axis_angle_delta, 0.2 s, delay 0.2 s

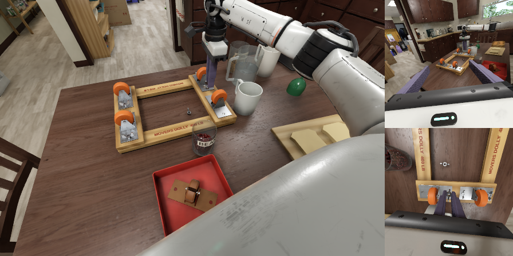R 584 -361 127, 0 0 -100, 96 -27 0, 15. L 435 345 308, 48 -86 -17, -87 -48 -1, 128. Base. Head -29 50. Camera 137 -37 504, 56 -30 -77, -48 -88 0

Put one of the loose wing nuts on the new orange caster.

right position: -0.4 -2.9 -1.9; rotation: -0.04 -0.01 1.00 14.5; gripper: 0.0
base: 0.0 0.0 0.0
